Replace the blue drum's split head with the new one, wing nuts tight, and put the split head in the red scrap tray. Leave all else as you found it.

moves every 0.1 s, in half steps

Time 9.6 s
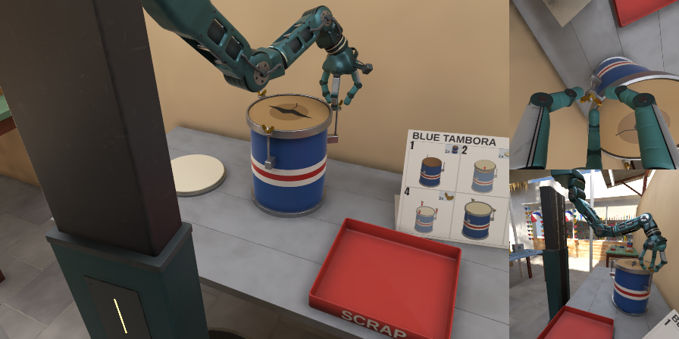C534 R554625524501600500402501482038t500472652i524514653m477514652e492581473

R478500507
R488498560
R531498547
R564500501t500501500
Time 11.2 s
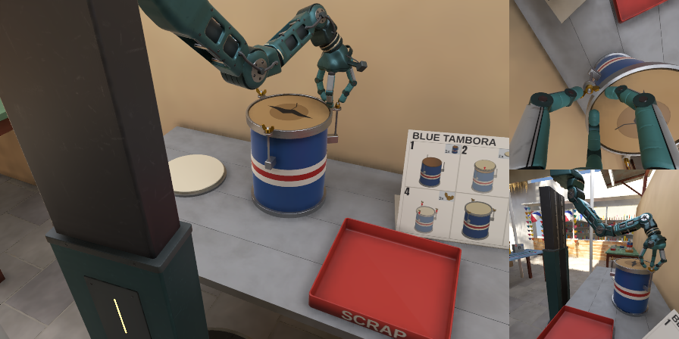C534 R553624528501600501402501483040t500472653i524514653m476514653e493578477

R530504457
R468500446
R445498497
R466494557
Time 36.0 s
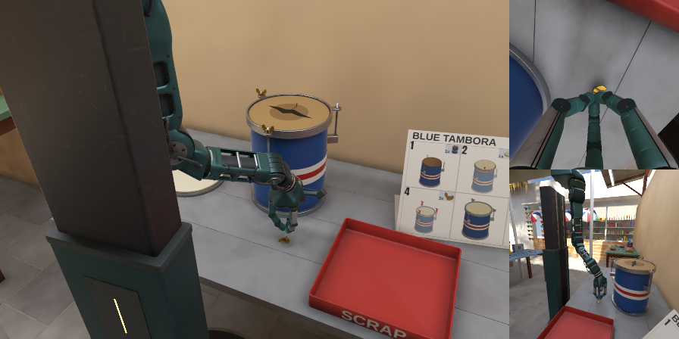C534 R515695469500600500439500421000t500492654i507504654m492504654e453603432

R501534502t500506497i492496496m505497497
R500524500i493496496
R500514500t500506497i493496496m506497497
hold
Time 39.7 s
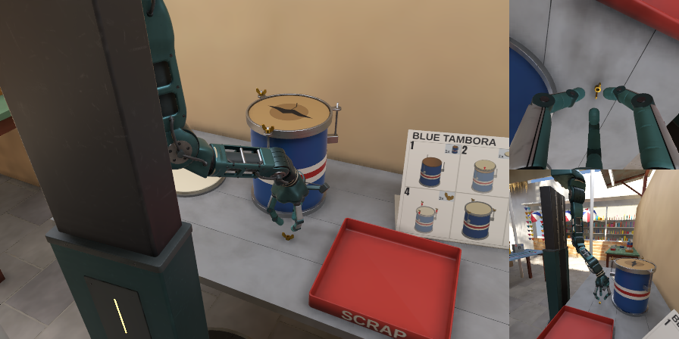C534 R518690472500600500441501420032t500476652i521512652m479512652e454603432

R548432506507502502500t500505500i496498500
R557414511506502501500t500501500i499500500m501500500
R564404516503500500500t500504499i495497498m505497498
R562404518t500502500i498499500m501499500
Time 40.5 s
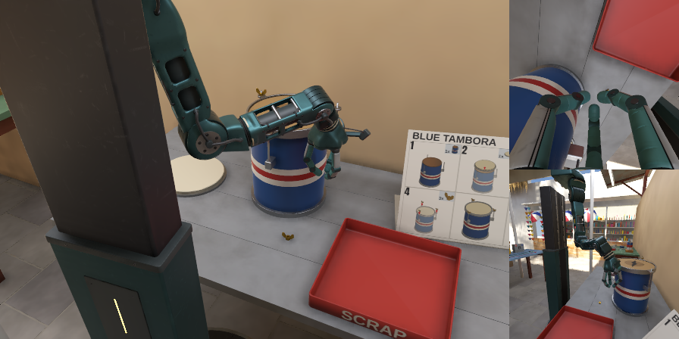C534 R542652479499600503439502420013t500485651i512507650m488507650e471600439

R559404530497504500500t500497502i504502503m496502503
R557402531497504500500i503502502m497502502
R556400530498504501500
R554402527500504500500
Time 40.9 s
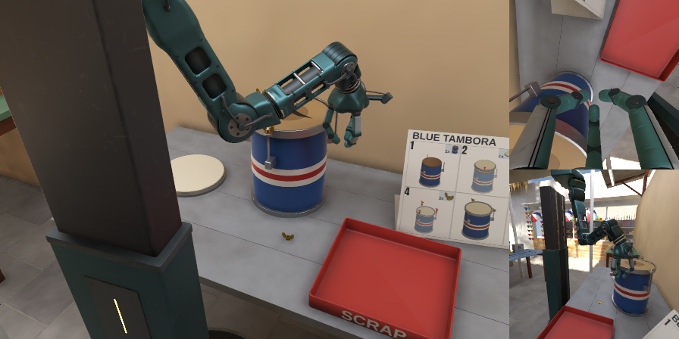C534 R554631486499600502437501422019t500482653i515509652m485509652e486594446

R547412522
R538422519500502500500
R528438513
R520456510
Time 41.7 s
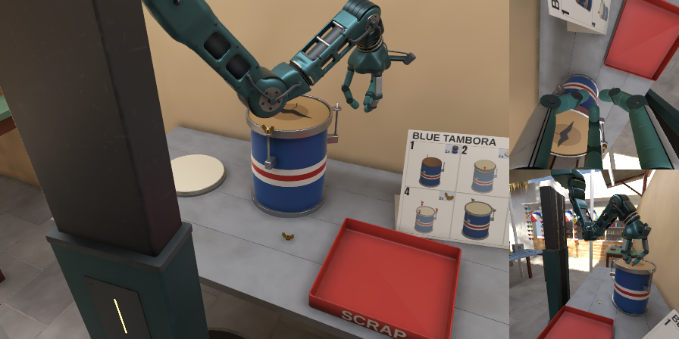C534 R564611490499600502436501423020t500482653i516509652m484509652e500585452

B493500507
B481500518
B468499532
R494496492 B456498544
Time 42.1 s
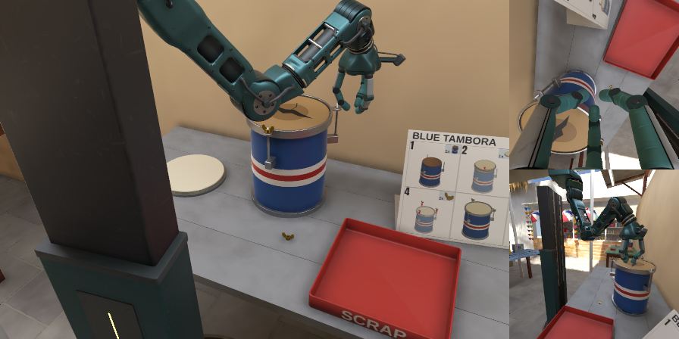C534 R557612490499600501441500419020t500482653i516509652m484509652e496585448

R491494491 B446497553
B439497558
B437497560
R503500501 B437497560
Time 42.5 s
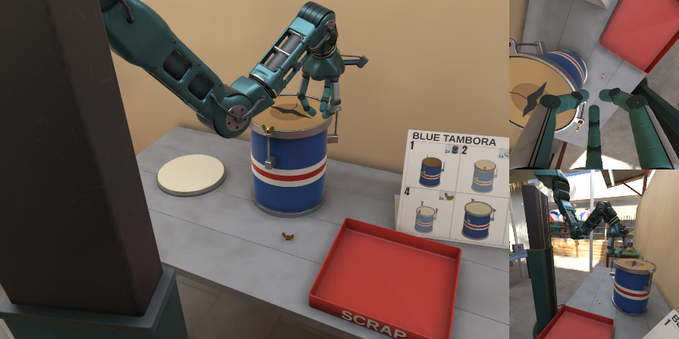C534 R533611481499600502456501410020t500482653i516509652m484509652e482585432

B441497557
B448497551
B457498541
R501502504 B468499529
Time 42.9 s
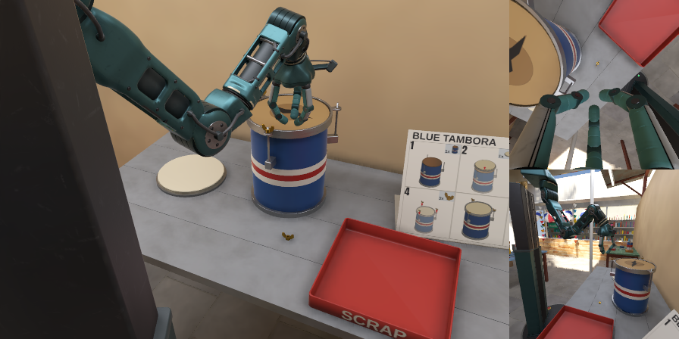C534 R517611473499600502469501405020t500482653i516509652m484509652e472585416

B481499516
R505504505 B495499507
B510499504
B524500507
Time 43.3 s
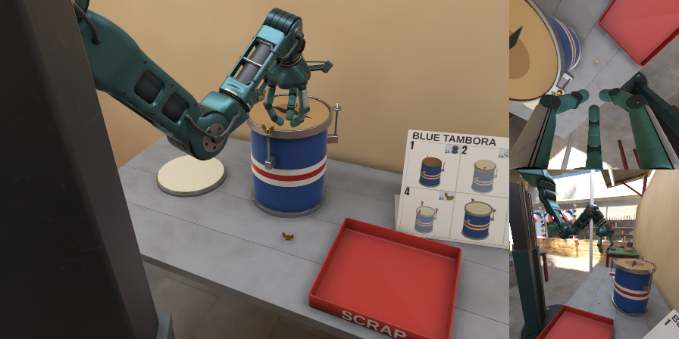C534 R515611472499600502471501404020t500482653i516509652m484509652e471585413

B536500514
B546500519
B555501522
R497502505 B561501525
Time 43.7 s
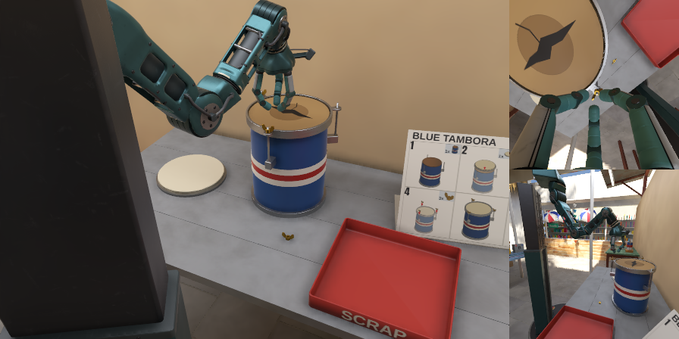C534 R507611499498600502477501403020t500482653i516509652m484509652e467585433

R497502505 B564501525
B563501523
B560501523
B554501521
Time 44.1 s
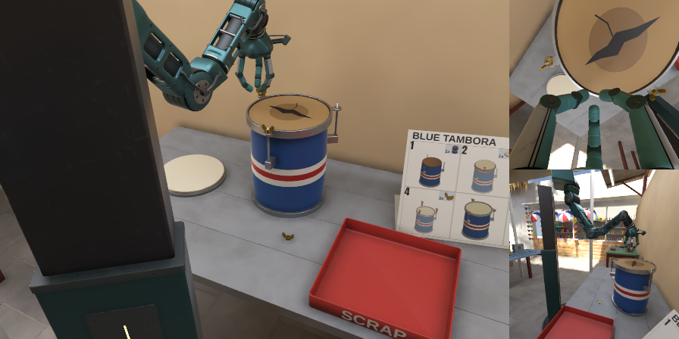C534 R496612528498600501482501402020t500482653i516509652m484509652e459585462

B545501518
R501496494 B534501513
B522500508
hold
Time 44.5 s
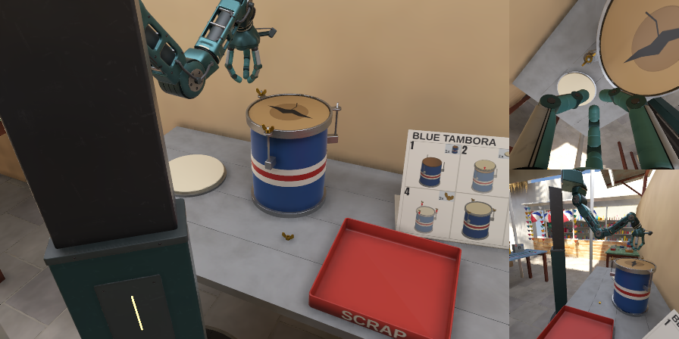C534 R488612546498600501487500401020t500482653i516509652m484509652e454585479

hold
hold
hold
hold
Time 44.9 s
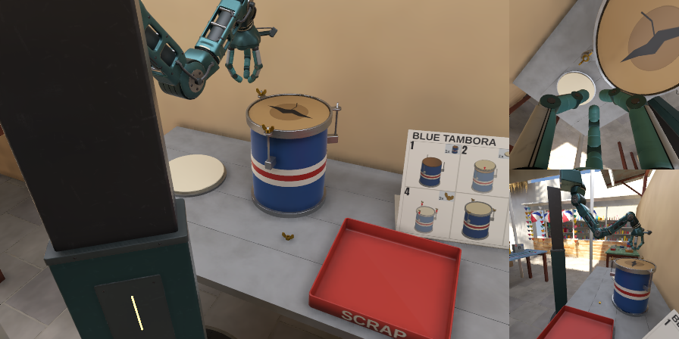C534 R488611544498600501487501401020t500482653i516509652m484509652e454585479

R499504506
hold
hold
hold
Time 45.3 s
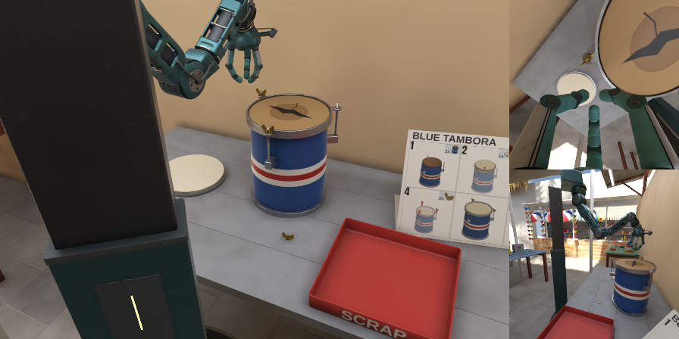C534 R488612545498600501487501401020t500482653i516509652m484509652e454585479

hold
R509506511500502500500
R519512524500506500500
R532518537498510498500
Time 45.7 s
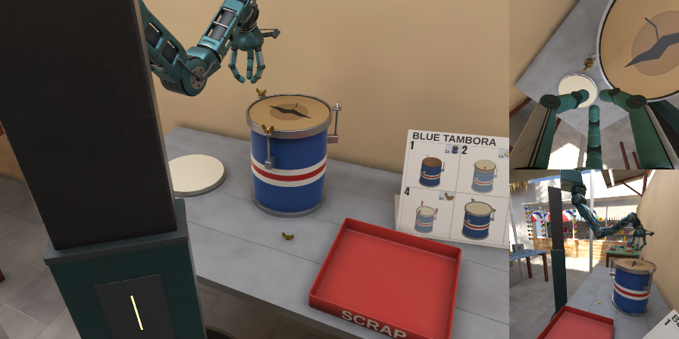C534 R491613548498600501484501401020t500482653i516509652m484509652e455584480

R538522540498512498500
R533518533500510498500
R522512520500506496500
R509506509
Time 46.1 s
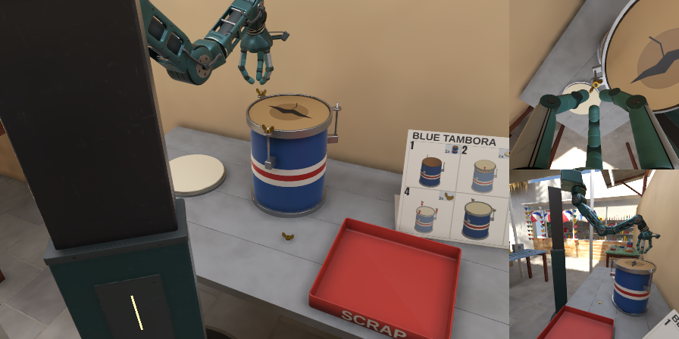C534 R497617554499600500478499403020t500482653i516509652m484509652e458579485

hold
R498500500502500500500
hold
hold
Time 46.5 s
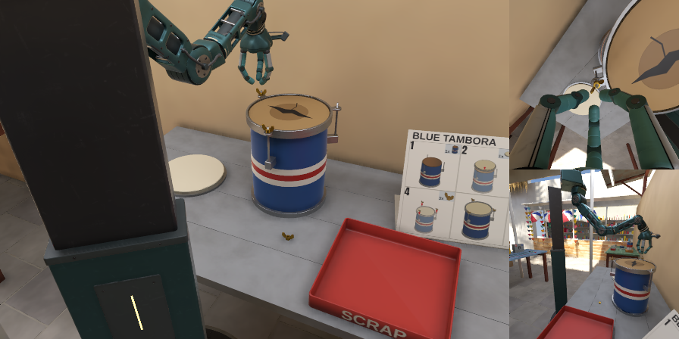C534 R497617554500600500478500403020t500482653i516509652m484509652e458579485

hold
hold
hold
R502512496
R503526492500498500500
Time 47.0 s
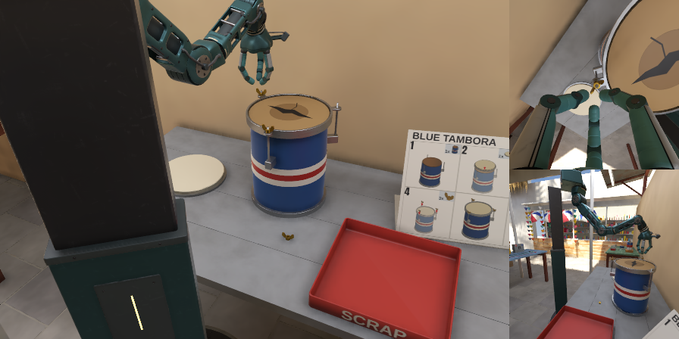C534 R497618554500600500478500403020t500482653i516509652m484509652e458580485

R503536492
R502536496500498500500
R500528498
R500516500
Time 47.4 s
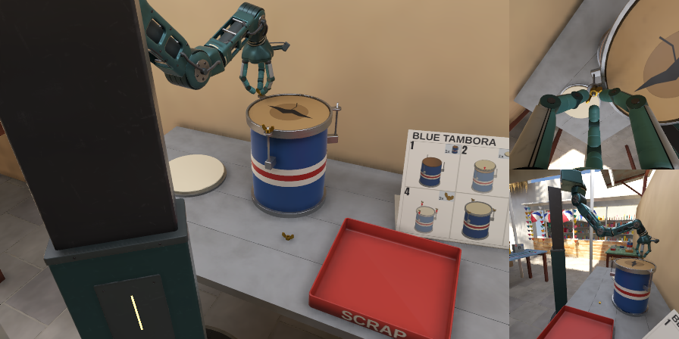C534 R498625553500600500479500402020t500482653i516509652m484509652e457581483

hold
R500502500
hold
hold
R500498500500488500500
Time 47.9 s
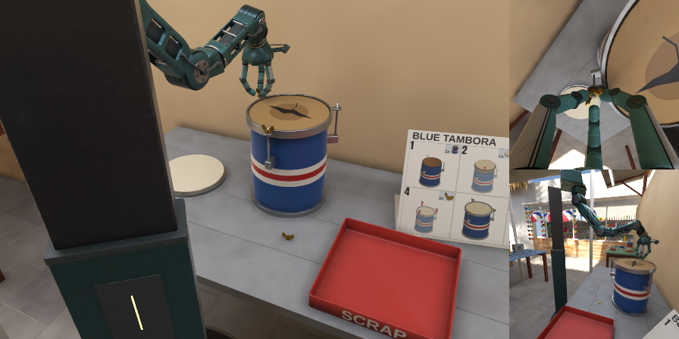C534 R498626553500600500479500402020t500482653i516509652m484509652e457581483

R500498498500474500500
R502500498500468500500
R502502498500468500500
R502500498500468500500
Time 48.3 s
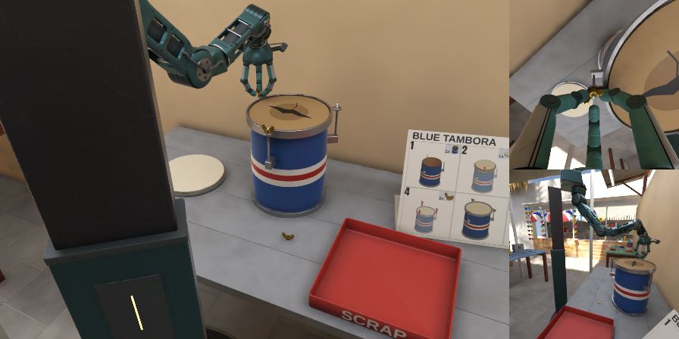C534 R498626553500600500500500400020t500482653i516509652m484509652e459580483

R502498498500468500500
R502500500500468500500
R502500500500468500500t500502499
R500500498500468502500
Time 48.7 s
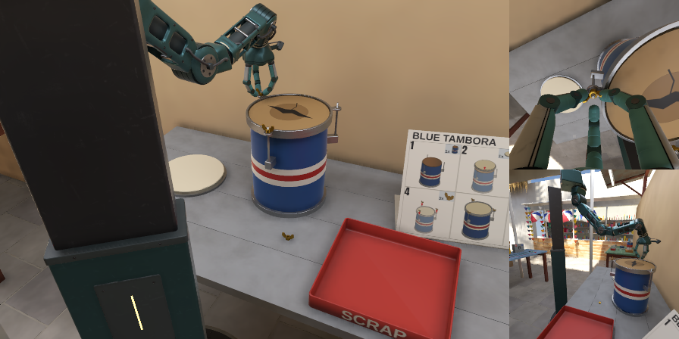C534 R498626552501600500524500403021t500479654i515509652m484509652e462578484

R500500500500468502500t500503498
R500500502500468500500t500505498i502501501
R500500502500468500500t500507497
R500500502500466500500t500508497i503502501
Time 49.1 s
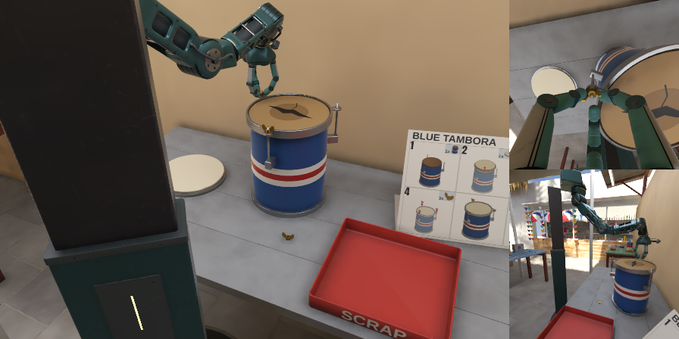C534 R499626551500600500545500410022t500477654i514508652m484509652e465575485

R500500502500466500500t500508497
R500500500498466500500t500508497
R502500498498470502500t500504498i505503501m497502501
R502500498500482502500t500501498m497502500
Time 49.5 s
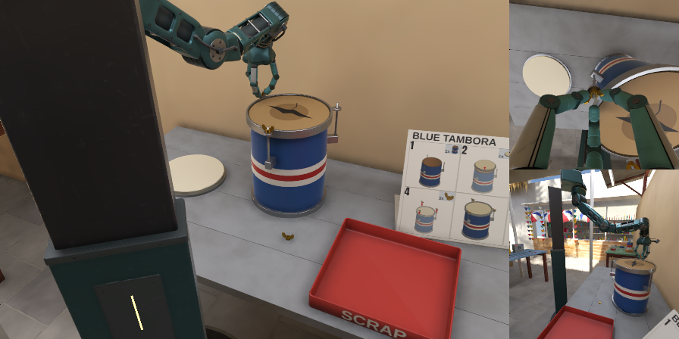C534 R499626552500600500565500424021t500483652i517510653m484509652e468570488

Rt500500499i504502500m498501500
R500498498500498500500t500500499
R500498500t500497500i504502500m498501500
R500498504t500496500i504502500m497502500
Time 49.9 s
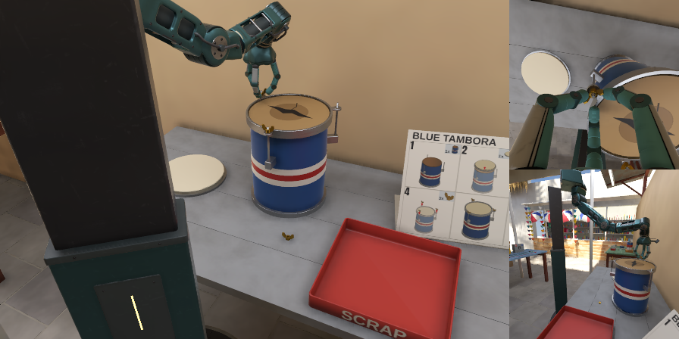C534 R499626552500600500567500426026t500481651i521512653m482511652e469569488

R503500508t500495500
R503500510t500493501m496503500
R503500510t500495501
hold
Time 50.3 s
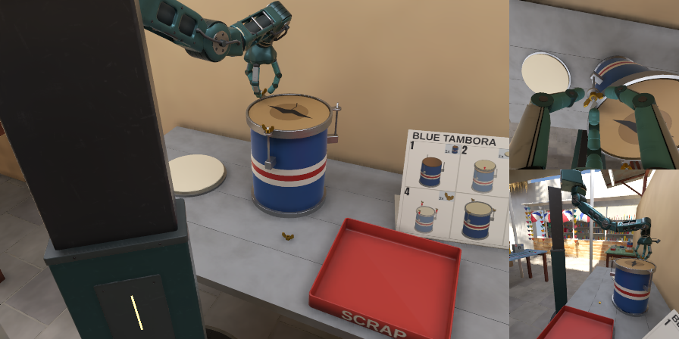C534 R500626553500600500567500426036t500474652i524514653m478513652e470567490

hold
hold
hold
hold
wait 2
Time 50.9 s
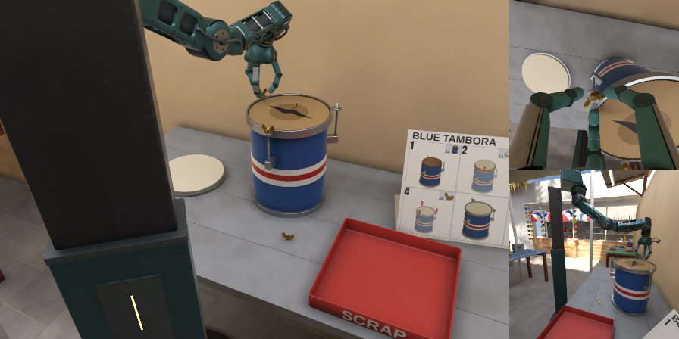C534 R500626554500600500567500426039t500473652i524514653m476514652e470567490

R491500475
R480500462
R477500506500500498500
R484498560
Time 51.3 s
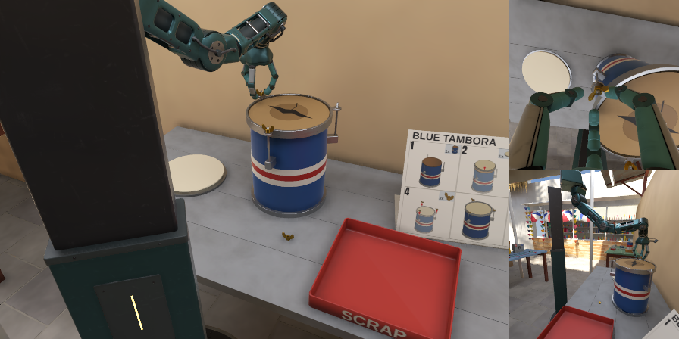C534 R497626551500600500567500426039t500473652i524514653m476514652e467572487

R529500545
R567500503
R545500471
R496498460
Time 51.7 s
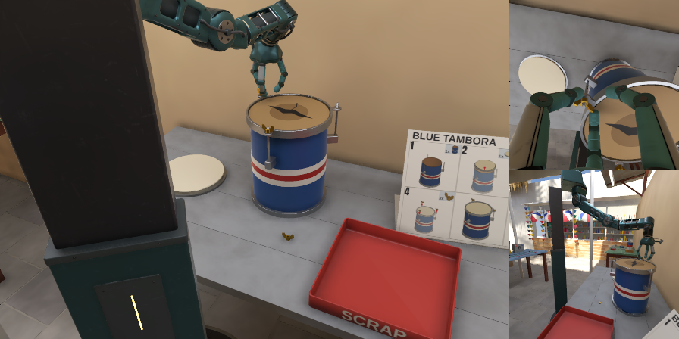C534 R504626554500600500567499426040t500473652i525514653m476514653e473562491

R463500455
R455498472
R458500524
R481500566t500502500
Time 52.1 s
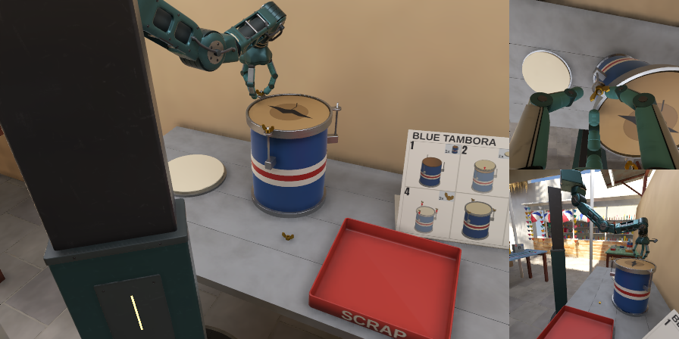C534 R496625551501600500567500426040t500472652i525514653m476514653e467572487

R537500543
R570500499i498499499
R541500468
R492498459
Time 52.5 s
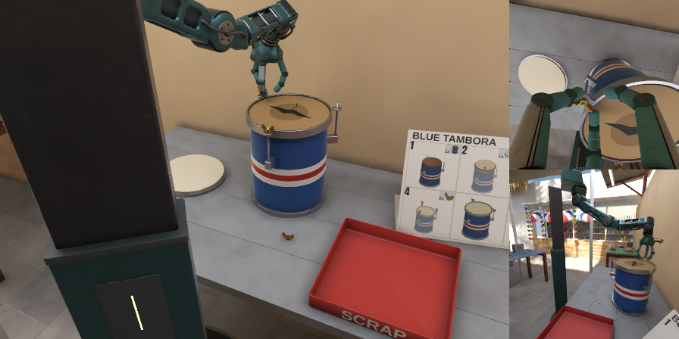C534 R504626553500600500567500426039t500473653i524514652m476514653e473562491

R459500456
R453500477
R459502530
R489500567
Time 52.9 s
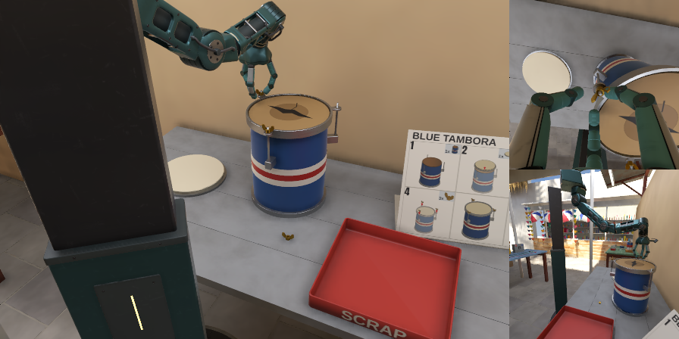C534 R496625554501600500567499426039t500472653i524514652m476514653e467572487

R542498538
R568500493
R535500466
R488498459502500500500
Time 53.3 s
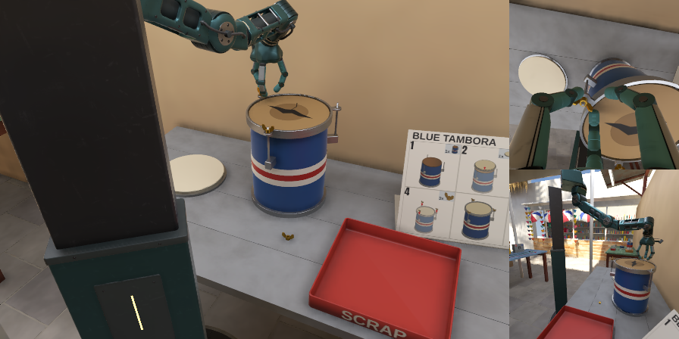C534 R504626553500600500567500426039t500473653i524514652m476514653e473563491

R457498456
R454500481
R461502536
R493500567
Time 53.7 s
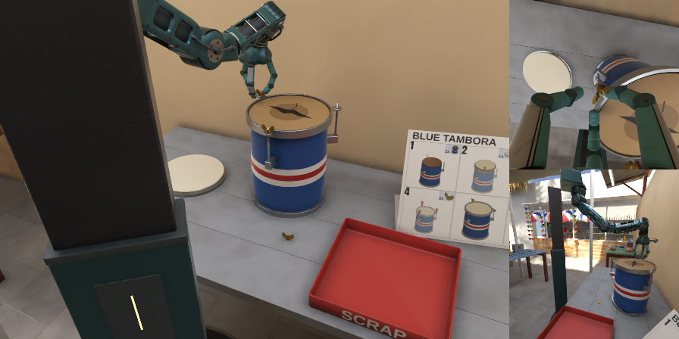C534 R496625554501600500567499426039t500473653i524514652m476514653e467571488

R548498533
R567500489
R531500465
R482498458
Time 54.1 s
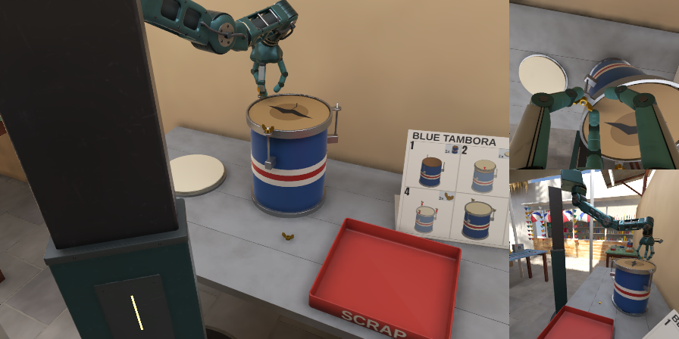C534 R504625554500600500567500426039t500473653i524514652m476514653e472563491

R455498456
R453500491
R463502548
R502500562
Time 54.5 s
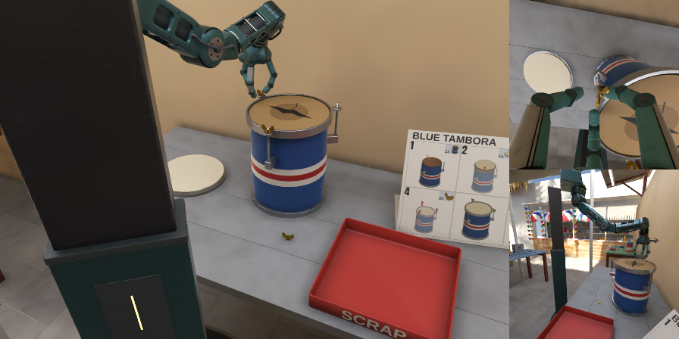C534 R496625553501600500567499425039t500472653i524514652m476514653e467570489

R557498526
R564500481
R520498462
R473498456
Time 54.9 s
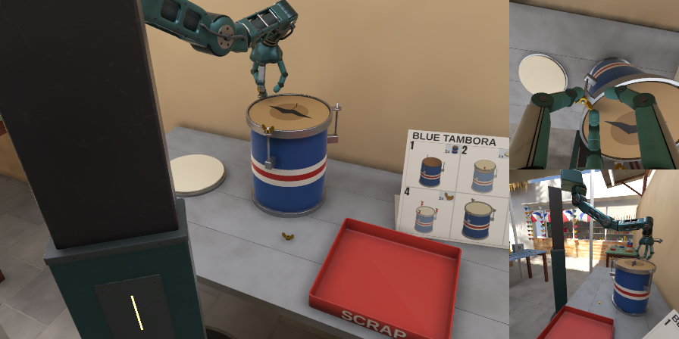C534 R503625552500600500567500426039t500472653i524514652m476514653e472564490

R454498460
R454500501t500501499
R468502558
R514500559
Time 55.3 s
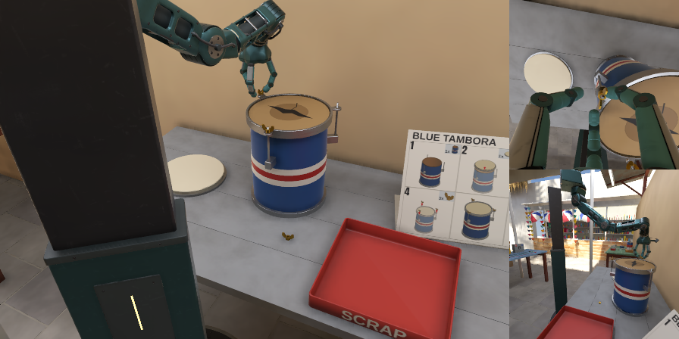C534 R496625556501600500567500426039t500472652i525514653m476514653e467570489

R564500516
R558500476
R508498461
R466498457
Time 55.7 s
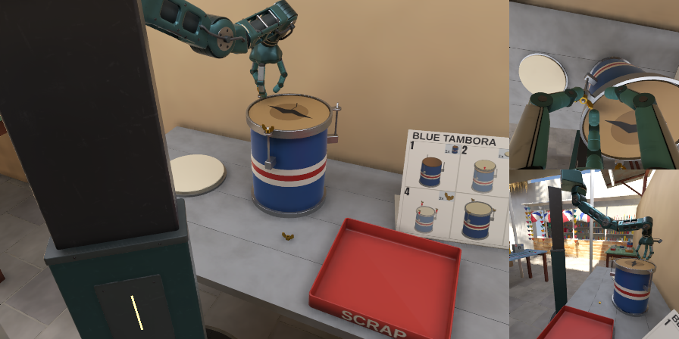C534 R503625552500600500567500426039t500472652i524514652m476514653e472565490

R452498465
R455500513
R474500565t500502500
R527500551
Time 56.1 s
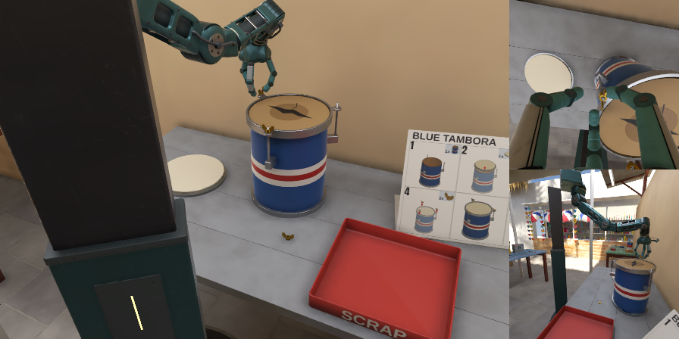C534 R496625556501600500567500426040t500472652i525514653m476514653e467569490

R569500505
R549500471
R498498460
R462498458
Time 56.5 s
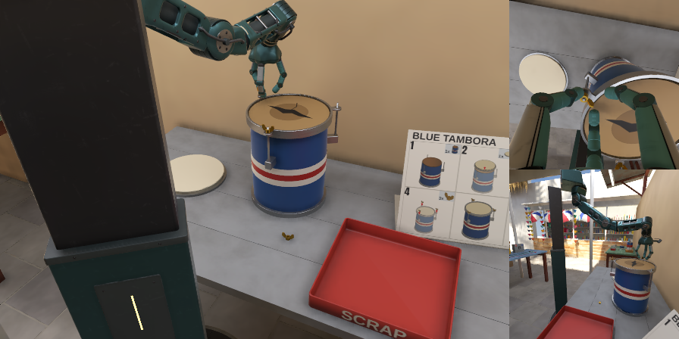C534 R503625551501600501567500426039t500472653i524514652m476514653e471566489

R453498473
R458502524
R485500566
R538498542
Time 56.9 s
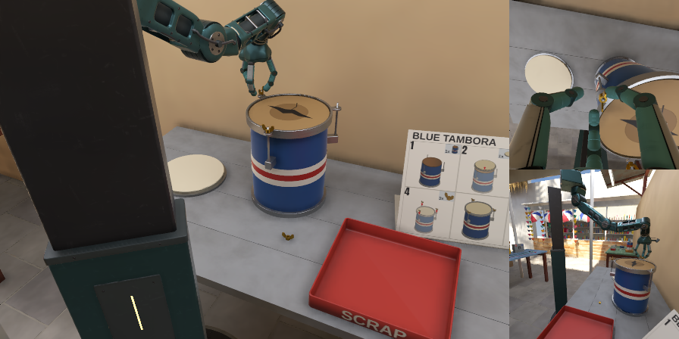C534 R496625555501600500567500425039t500472653i525514653m476514653e467568490

R568500497
R539500468
R490498459
R457498456
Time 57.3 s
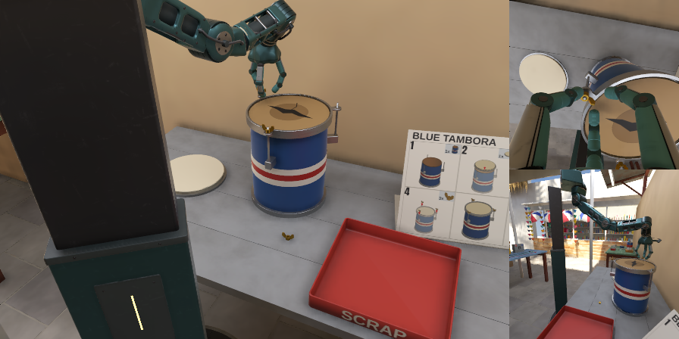C534 R502625551500600500567500426039t500472653i524514652m476514653e471567489

R454500483
R464500544
R499500566
R553500529
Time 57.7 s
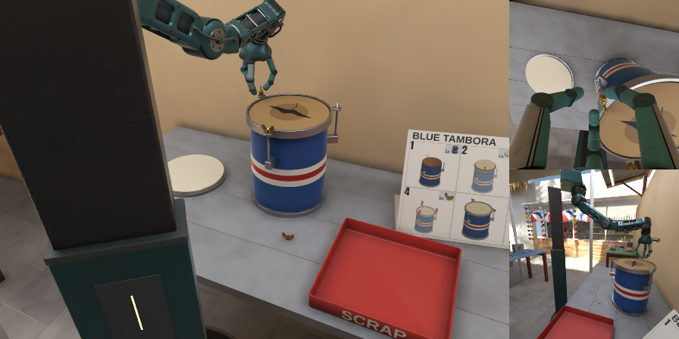C534 R498625557500600500567499426039t500473653i524514652m476514653e468566491

R563502488
R512498475
R468496481
R467498491
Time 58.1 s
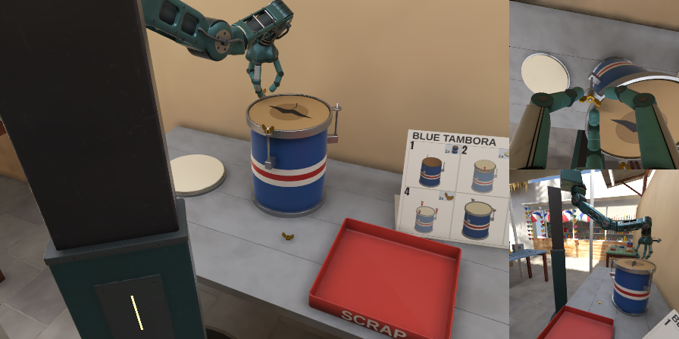C534 R501625553500600500567500426039t500473653i524514652m476514653e470567490

hold
hold
hold
hold
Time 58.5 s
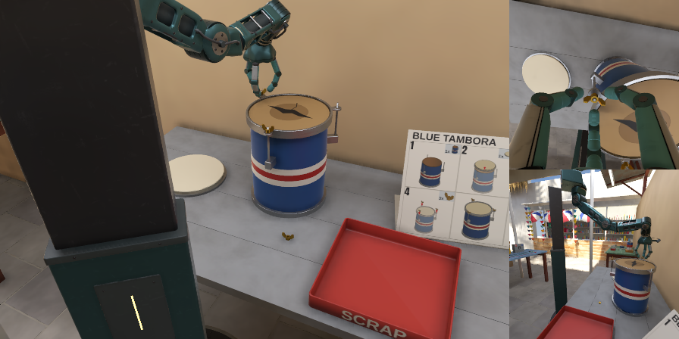C534 R500625554500600500567500426039t500473653i524514652m476514653e469568489

R502498498
R500496498
hold
R500500500
